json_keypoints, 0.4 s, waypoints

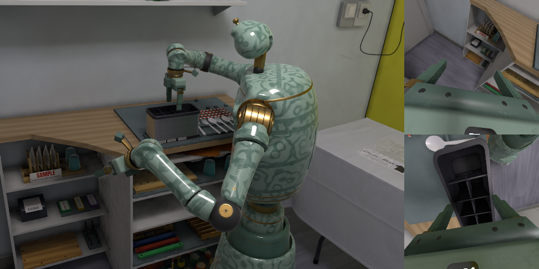R 429 -166 170, 1 0 -100, -61 79 -1, 91. L 535 298 93, 71 -41 -57, -49 -87 1, 110. Base. Camera 103 1429 782, 11 -90 -42, -99 -15 7
{"right": {"points": [427.9, -165.9, 290.1, 462.8, -209.9, 170.4, 395.3, -121.7, 169.8]}, "left": {"points": [449.1, 347.8, 160.7, 502.8, 242.0, 93.2, 566.9, 355.0, 92.2]}, "base": [0.0, 0.0, 0.000]}

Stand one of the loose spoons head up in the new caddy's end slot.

{"right": {"points": [428.1, -165.6, 289.9, 463.0, -209.6, 170.2, 395.5, -121.5, 169.6]}, "left": {"points": [449.3, 348.0, 160.1, 503.0, 242.2, 92.7, 567.1, 355.2, 91.6]}, "base": [-17.7, -6.1, 0.000]}
